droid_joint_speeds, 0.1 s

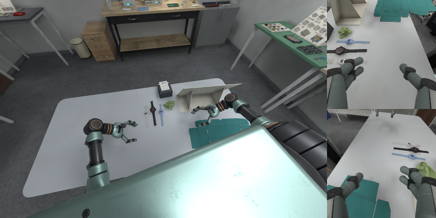R joints -12 50 81 105 -80 -22, 368 -361 156, 9 78 -61, 99 -3 10, 80, tips 0 -49 146, 12 48 147, -12 48 147. L joints 3 -2 95 43 -101 -7, 417 63 155, -8 -69 -72, -97 21 -9, 79, tips 0 49 146, 12 -47 147, -12 -47 147. Torso joints 826. Base. Head -20 57. Camera 119 -26 824, 51 -18 -84, -34 -94 0

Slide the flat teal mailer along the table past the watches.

[-0.01, 0.00, 0.07, -0.03, 0.03, 0.06, 0.37, 0.000, 0.000, 0.000, 0.000, 0.000, 0.000, 0.000, 0.000, 0.000, 0.01, 0.05, -0.03, 0.07, 0.02, 0.00, 0.37, 0.000, 0.000, 0.000, 0.000, 0.000, 0.000, 0.000, 0.000, 0.000, 0.000, -0.096, -0.285, -0.15, 0.00, 0.00]
